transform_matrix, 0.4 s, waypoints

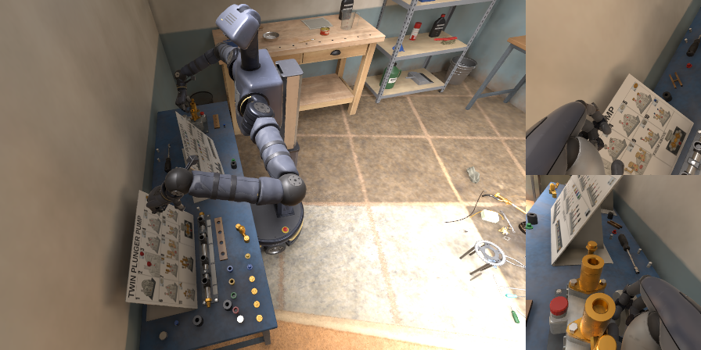R 397 -439 892, -28 22 -93, 50 87 5, 0, tips 17 35 106, 19 55 109, 6 45 63, -10 43 56, -22 42 51. L 418 461 1153, 0 0 -100, -88 48 0, 23, tips 17 -21 106, 16 -73 108, 6 -44 74, -10 -40 66, -21 -39 60. Base. Camera 184 968 1860, -10 -63 -77, -98 21 -4
right matrix: -0.821 0.496 -0.283 0.397 0.449 0.867 0.217 -0.439 0.354 0.051 -0.934 0.892; gripper: 0.000; thumb: 0.017 0.035 0.106; index: 0.019 0.055 0.109; middle: 0.006 0.045 0.063; ring: -0.010 0.043 0.056; little: -0.022 0.042 0.051
left matrix: -0.476 -0.879 0.004 0.418 -0.879 0.476 -0.003 0.461 0.001 -0.005 -1.000 1.153; gripper: 0.023; thumb: 0.017 -0.021 0.106; index: 0.016 -0.073 0.108; middle: 0.006 -0.044 0.074; ring: -0.010 -0.040 0.066; little: -0.021 -0.039 0.060
base: 0.000 0.000 0.000

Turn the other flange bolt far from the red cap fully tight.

right matrix: -0.849 0.438 -0.297 0.396 0.394 0.898 0.198 -0.438 0.353 0.051 -0.934 0.891; gripper: 0.005; thumb: 0.018 0.031 0.106; index: 0.019 0.059 0.109; middle: 0.007 0.045 0.063; ring: -0.010 0.043 0.055; little: -0.021 0.042 0.052
left matrix: -0.476 -0.879 0.003 0.418 -0.879 0.476 -0.002 0.460 0.001 -0.004 -1.000 1.154; gripper: 0.024; thumb: 0.016 -0.020 0.107
